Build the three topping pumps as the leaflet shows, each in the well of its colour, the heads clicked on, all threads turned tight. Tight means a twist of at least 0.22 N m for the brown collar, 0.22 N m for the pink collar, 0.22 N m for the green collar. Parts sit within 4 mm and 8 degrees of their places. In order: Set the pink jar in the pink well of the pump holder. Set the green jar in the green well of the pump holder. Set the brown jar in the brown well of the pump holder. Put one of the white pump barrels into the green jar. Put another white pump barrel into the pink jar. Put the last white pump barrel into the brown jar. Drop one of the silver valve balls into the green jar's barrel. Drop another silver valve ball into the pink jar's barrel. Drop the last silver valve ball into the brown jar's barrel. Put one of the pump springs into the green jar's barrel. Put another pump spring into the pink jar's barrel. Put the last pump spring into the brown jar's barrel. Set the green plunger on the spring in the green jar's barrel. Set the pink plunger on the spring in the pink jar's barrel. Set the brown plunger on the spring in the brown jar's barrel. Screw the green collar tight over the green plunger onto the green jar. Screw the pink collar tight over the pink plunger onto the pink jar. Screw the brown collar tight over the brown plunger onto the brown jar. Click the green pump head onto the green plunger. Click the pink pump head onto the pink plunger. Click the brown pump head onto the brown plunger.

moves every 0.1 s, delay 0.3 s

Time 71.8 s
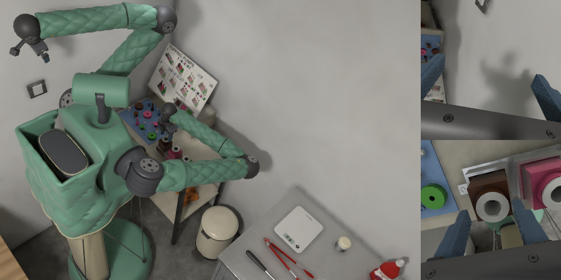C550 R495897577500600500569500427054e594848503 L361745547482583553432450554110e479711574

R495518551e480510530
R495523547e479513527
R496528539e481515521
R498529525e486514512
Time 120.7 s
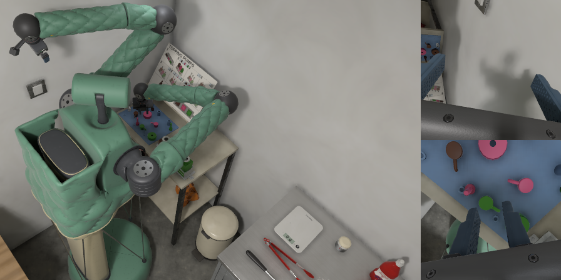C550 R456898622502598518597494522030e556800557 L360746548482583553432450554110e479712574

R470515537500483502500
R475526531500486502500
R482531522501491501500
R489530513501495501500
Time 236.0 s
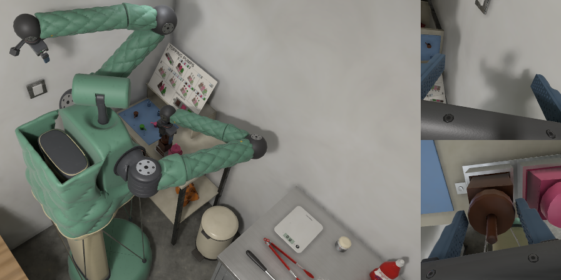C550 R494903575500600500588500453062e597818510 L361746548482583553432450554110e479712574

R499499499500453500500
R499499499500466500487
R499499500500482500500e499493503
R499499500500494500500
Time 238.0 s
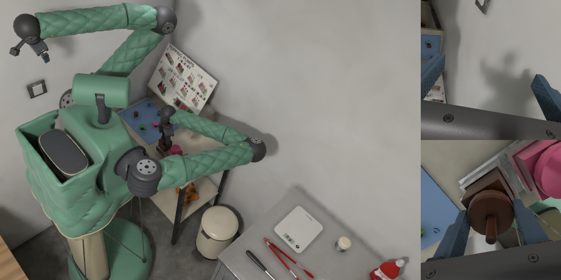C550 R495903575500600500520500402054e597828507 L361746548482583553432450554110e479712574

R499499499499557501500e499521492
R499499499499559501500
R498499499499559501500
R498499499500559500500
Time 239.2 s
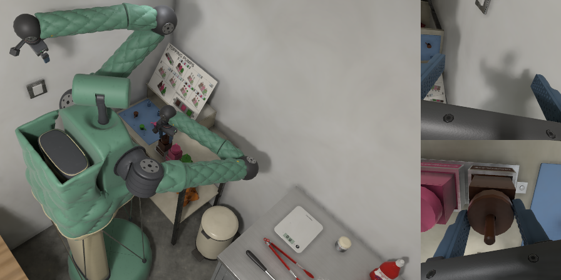C550 R495904575501600500424501565054e593856499 L361746548482583553432450554110e479712574

hold
R499498500501501500504
hold
R499499500500503500500
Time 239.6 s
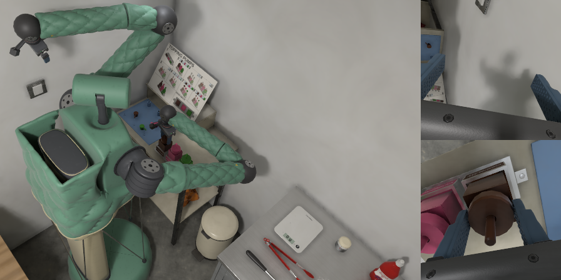C550 R494904575500600500440500580054e592858499 L361746548482583553432450554110e479712574

R498499500500512500500
R498499500501521500500
R498500500501519500500
R498500500500510500500
hold
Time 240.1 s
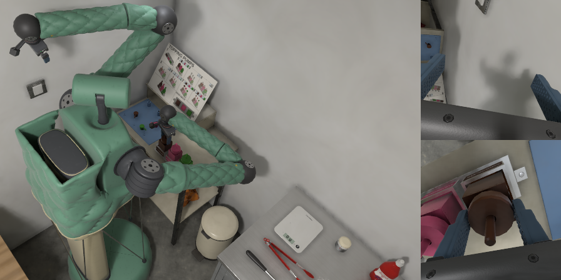C550 R494904575500600500451500587054e592860498 L361746548482583553432450554110e479712574

hold
R499500500500502500510
hold
hold
R498499499
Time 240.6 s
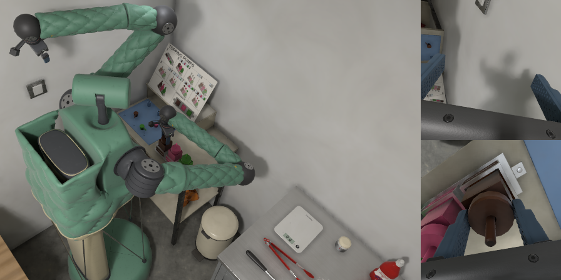C550 R494904575500600500457500590054e592861498 L361746548482583553432450554110e479712574

R498495499
R499489500
R499478501
R497467501500499500500
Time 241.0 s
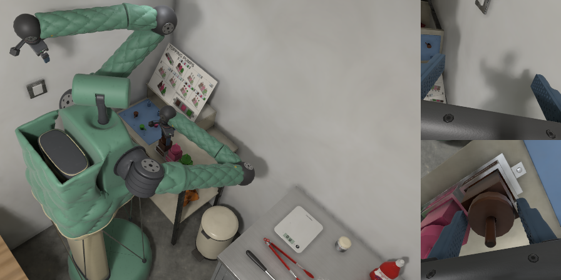C550 R494904575500600500458500591064e591861498 L361746548482583553432450554110e479712574

R493460506500493500500e502476517
R486460513500485500500e501457530
R477472522500476500479e496454539
R469487532500466500500e485467546
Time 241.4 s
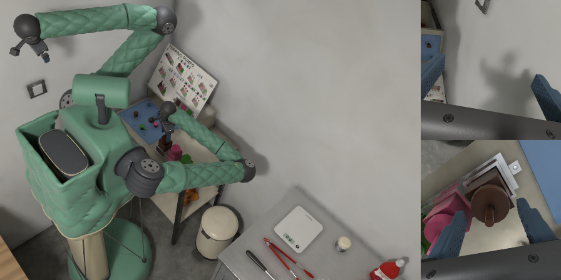C550 R494894575500600500457500590064e592858500 L361746548482583553432450554110e479712574

R463501539500460500500e476485548
R461508541500457500500e470495548
R460511541500456500500
R462511539500457500500
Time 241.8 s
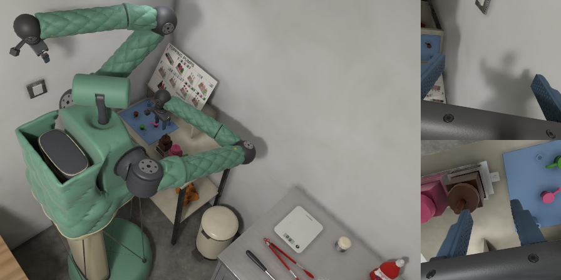C550 R484885586500600500426500567043e589842516 L361746548482583553432450554110e479712574

R464515537501458500500
R466524535501461500500
R472534528501468500500
R482543518501479501500
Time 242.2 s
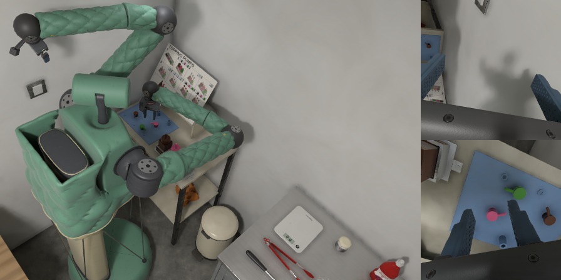C550 R466891605500600499400500504043e572839539 L361746548482583553432450554110e479712574

R491545509501488501500
R497539503
R499529500501499500500
R500519498
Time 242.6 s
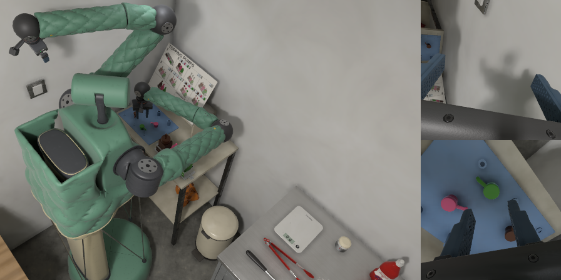C550 R457905613500600499404500471043e563842546 L360746548482583553432450554110e479712574

R499509498
R499503498
R500500499
hold
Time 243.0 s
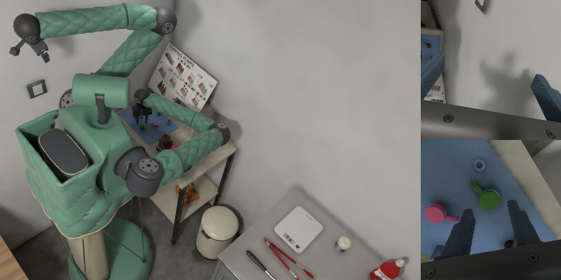C550 R456917614500600500405500469043e561849546 L361746548482583553432450554110e479712574

hold
hold
hold
R501498498
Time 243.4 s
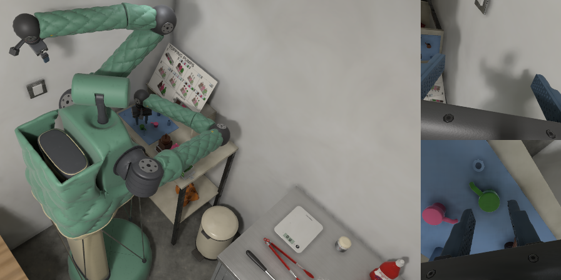C550 R456917614500600500405500469043e561849546 L361746548482583553432450554110e479712574

hold
hold
hold
R500499499500495500500
R500501499500489500500
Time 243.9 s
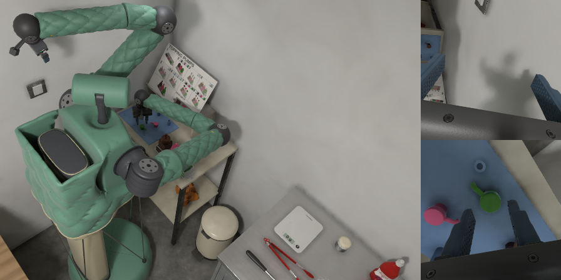C550 R457917614500600500405500469043e561849546 L361746548482583553432450554110e479712574

R500506499500482500500
R500511499500479500500
R500514499500485500500
R500516499500493500500
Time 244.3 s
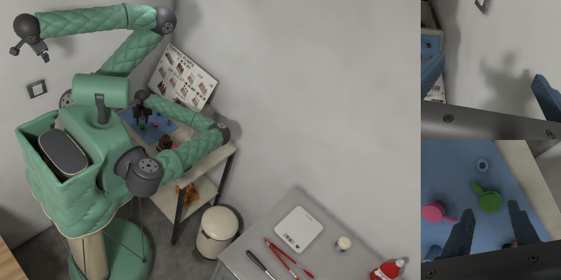C550 R457919614500600500410500456043e561848546 L361746548482583553432450554110e479712574

R500513498
R500507498501500500479
R500502499501500500500
hold
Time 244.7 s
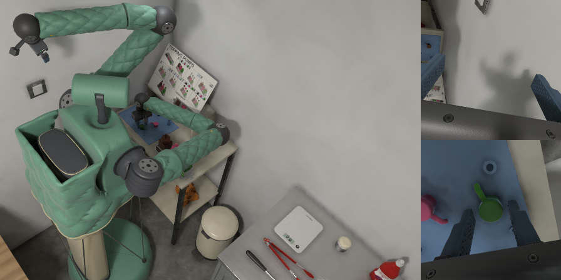C550 R457925614500600499417500444043e560850546 L361746548482583553432450554110e479712574

hold
R500498499
R500493499
R500484499500500500490
R500470498
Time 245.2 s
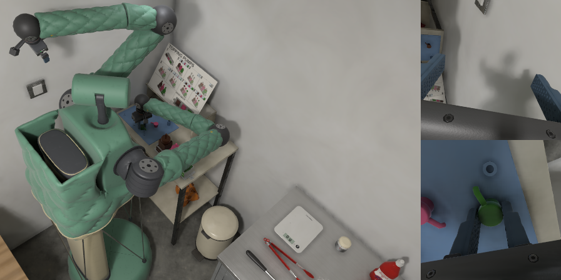C550 R457926614500600500417500444028e560850546 L361746548482583553432450554110e479712574

R500459498
R500454499
R500451499
R501452497500501500500
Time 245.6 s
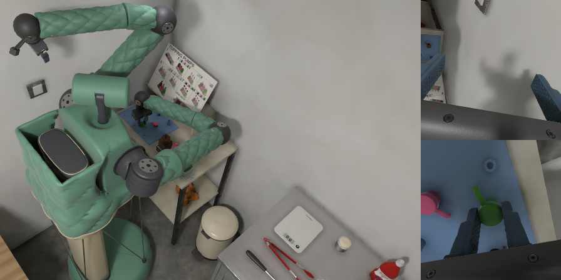C550 R457916614500600500417500444028e562845547 L361746548482583553432450554110e479712574

R504452493500504500500
R512457486500509500500
R520463477499514500500
R530475467499521500500
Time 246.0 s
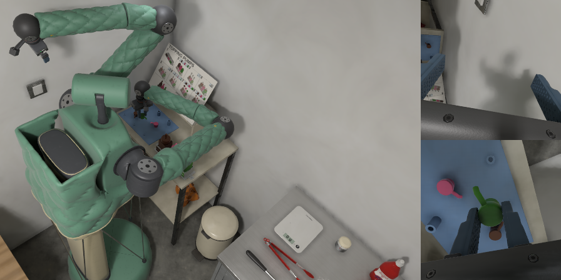C550 R458896613500600500416500446028e564835547 L360746548482583553432450554110e479712574

R536485459500526500500
R538494456500528500500
R539497456500529500500
R538499457499529500500
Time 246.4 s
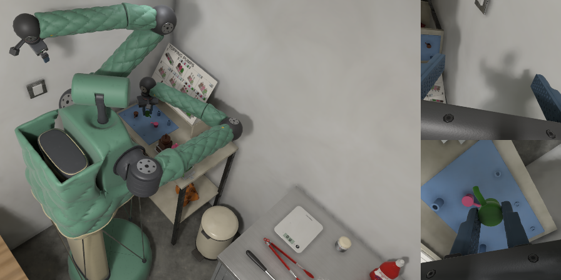C550 R469885601500600500404500471028e576831536 L361746548482583553432450554110e479712573

R539499456499529500500
R538499456499529500500
R539499456500529500500
R539499455500529500500
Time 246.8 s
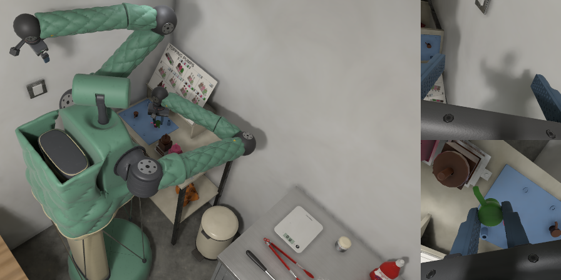C550 R486884584500600500401500512028e591833516 L361746548482583553432450554110e479712574

R538498457499528500500e523500437
R539498456499529499500e521497434
R538498458499529499500
R535499461499527500500
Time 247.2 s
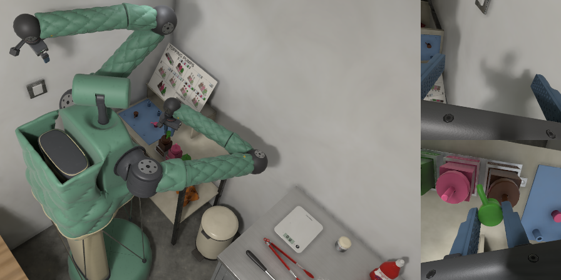C550 R501884568499600501412499547028e600835498 L361746548482583553432450554110e479712574

R532499464499524500500
R525499471500519500500
R519498479500515499500
R511500487500510499500
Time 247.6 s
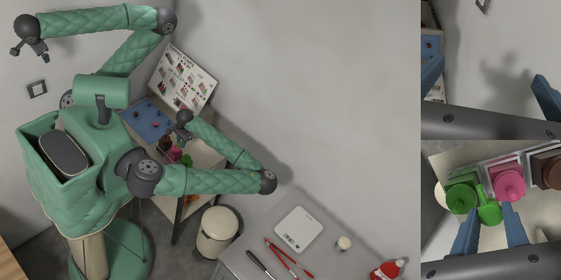C550 R519884549499600500441500581028e609834463 L361745547482583553432450554110e479712574

R505501494
R501501498499501500500
hold
hold
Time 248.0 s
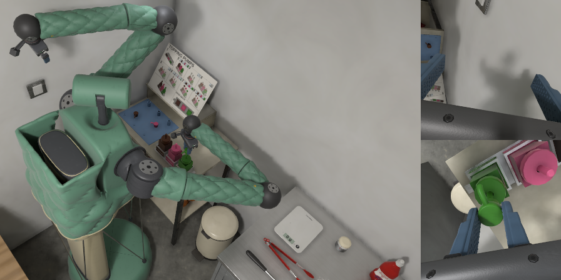C550 R525884543500600500453500588028e610834452 L361746547482583553432450554110e479712574

hold
hold
hold
R498499501e500499500
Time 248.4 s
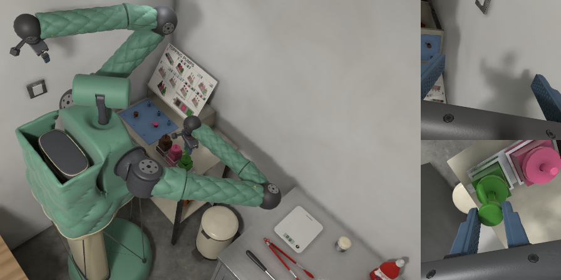C550 R525885543500600500454500589028e610834452 L361746548482583553432450554110e479712574

R497499502e500498502
hold
hold
R498499500
hold
